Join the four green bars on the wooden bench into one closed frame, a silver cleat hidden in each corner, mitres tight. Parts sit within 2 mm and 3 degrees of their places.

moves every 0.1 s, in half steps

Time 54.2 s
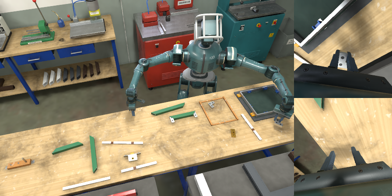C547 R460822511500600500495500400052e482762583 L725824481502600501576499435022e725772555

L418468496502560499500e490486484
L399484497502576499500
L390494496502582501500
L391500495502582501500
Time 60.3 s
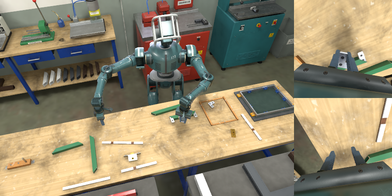C547 R400822491500600500514500401052e409762565 L554822482502600502409501542022e599771540

B505465512
B505464512
B506463513
B506462513
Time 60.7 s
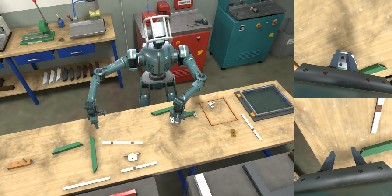C547 R390822484500600500517500402052e395762558 L544822481502600502407501538022e586771540

B506462513
B506462513
B506461513
B506461513
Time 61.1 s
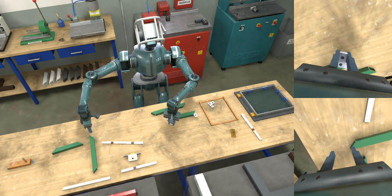C547 R380822476500600500521500402052e381762550 L534822479502600502406501535022e572771539

B506461513
B506462513
B505463513
B505464512
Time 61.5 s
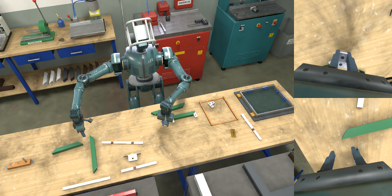C547 R368823466500600500525500403052e367762541 L521822476502600502405501530022e559771539

B505465512
B505466512
B505468511
B505470510
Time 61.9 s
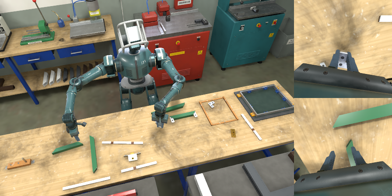C547 R359823459500600500529500404052e356762533 L512822474502600502404501527022e547771537

B505472510
B504473509
B503475508
B503478508
